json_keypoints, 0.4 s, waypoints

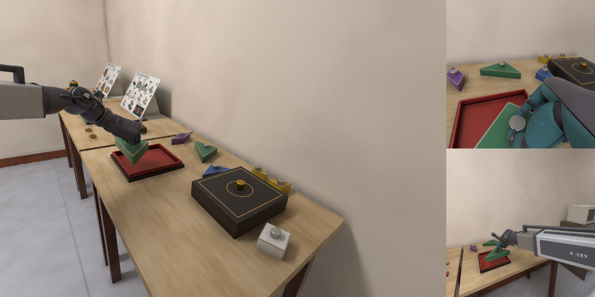R 650 388 124, 22 50 -84, 91 -42 -1, 5, tips 15 29 122, 15 64 122, 7 33 70, -8 29 64, -17 31 56. Base. Camera 560 -412 448, 48 78 -40, 87 -48 11
{"arm": {"points": [623.2, 328.8, 224.4, 638.7, 393.4, 123.7, 661.1, 383.0, 123.5], "thumb": [14.8, 28.6, 121.7], "index": [15.4, 64.0, 122.5], "middle": [6.6, 32.6, 70.2], "ring": [-7.8, 28.9, 64.1], "little": [-16.6, 31.5, 56.1]}, "base": [0.0, 0.0, 0.000]}

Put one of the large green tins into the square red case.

{"arm": {"points": [618.8, 352.5, 198.3, 637.8, 415.4, 97.4, 655.8, 406.6, 97.4], "thumb": [18.2, 50.6, 113.6], "index": [18.6, 43.2, 116.5], "middle": [6.6, 32.6, 70.1], "ring": [-8.1, 29.2, 62.4], "little": [-15.9, 31.5, 57.0]}}
